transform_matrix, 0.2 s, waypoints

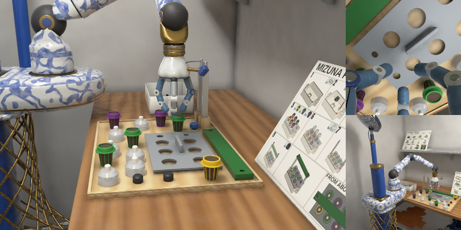R 431 -315 119, 0 0 -100, -94 -35 0, 36, tips 0 -26 146, 23 13 147, -23 13 147. Base. Camera 278 -1319 394, 14 95 -28, 99 -15 0
matrix: 0.351 -0.936 0.005 0.431 -0.936 -0.351 -0.001 -0.315 0.003 -0.004 -1.000 0.119; gripper: 0.036; thumb: 0.000 -0.026 0.146; index: 0.023 0.013 0.147; middle: -0.023 0.013 0.147
base: 0.000 0.000 0.000

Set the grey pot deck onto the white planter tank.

matrix: 0.201 -0.980 0.004 0.431 -0.980 -0.201 -0.002 -0.339 0.003 -0.004 -1.000 0.110; index: 0.022 0.013 0.147; middle: -0.023 0.014 0.147
